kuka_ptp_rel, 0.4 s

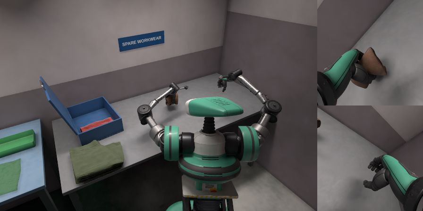R joints 128 43 -83 78 -95 68 -161, 708 -184 203, 13 5 -99, 94 31 14, 43, tips 15 18 124, 21 76 125, 4 76 125, -12 76 122, -28 78 109. L joints 116 38 -85 80 59 -79 59, 727 204 75, 4 2 -100, -96 -29 -4, 23, tips 16 -23 124, 21 -62 125, 4 -61 125, -13 -55 122, -27 -56 109. Torso joints 91. Base. Camera -753 191 1003, 83 7 -55, 6 -100 -4

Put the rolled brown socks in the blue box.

L: GRIP(19.5)
SET_base({forward -4.8, left 7.6, turn_left -0.03})
